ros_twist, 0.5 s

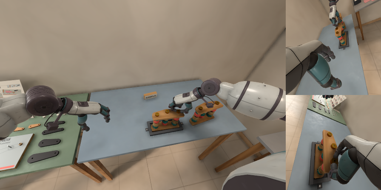R 506 -365 942, -1 -1 -100, 56 83 -1, 7, tips 24 38 133, 27 78 134, 9 54 84. L 499 119 1028, -1 0 -100, -34 94 0, 79, tips 22 -8 153, 34 -107 155, 9 -108 155. Camera 136 -22 1529, 69 -19 -70, -27 -96 0

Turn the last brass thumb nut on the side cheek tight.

right_twist: {linear: {x: -0.003, y: -0.003, z: -0.002}, angular: {x: 0.00, y: 0.00, z: -1.10}}
right_gripper: {position: 0.000}
right_thumb: {thumb_x: -0.002, thumb_y: -0.010, thumb_z: 0.004}
right_index: {index_x: -0.003, index_y: 0.009, index_z: 0.004}
right_middle: {middle_x: 0.000, middle_y: 0.002, middle_z: -0.007}
left_twist: {linear: {x: 0.000, y: 0.000, z: 0.000}, angular: {x: 0.00, y: 0.00, z: 0.00}}
left_gripper: {position: 0.079}
left_thumb: {thumb_x: 0.000, thumb_y: 0.000, thumb_z: 0.000}
left_index: {index_x: 0.000, index_y: 0.000, index_z: 0.000}
left_middle: {middle_x: 0.000, middle_y: 0.000, middle_z: 0.000}
